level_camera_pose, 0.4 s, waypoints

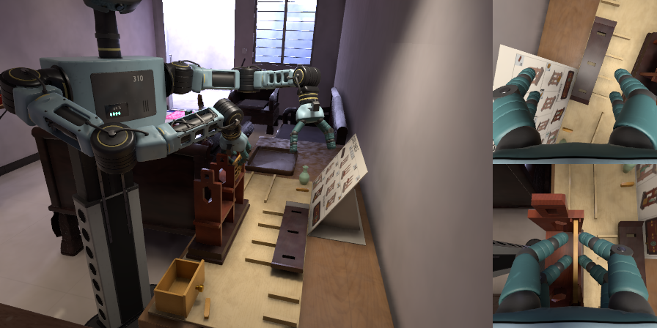R -19 375 944, 12 81 57, 97 1 -23, 13, tips 19 -16 131, 19 13 131, -19 12 131, -19 -12 131. L 218 310 894, 11 91 -39, -99 10 -5, 105, tips 19 60 131, 19 -60 131, -19 -61 131, -19 62 131. Base. Camera 628, 1 39 92, 100 -3 0
R495594486512581557597501477013t500500500i500500500m500500500r500500500 L555578474511591461401510495105t500500500i500500500m500500500r500500500 B500500500

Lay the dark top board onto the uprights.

R495591486512581557597501477024t500496500i500507500m500507500r500493500 L549606466504598479401506510100t500499500i500501500m500501500r500498500
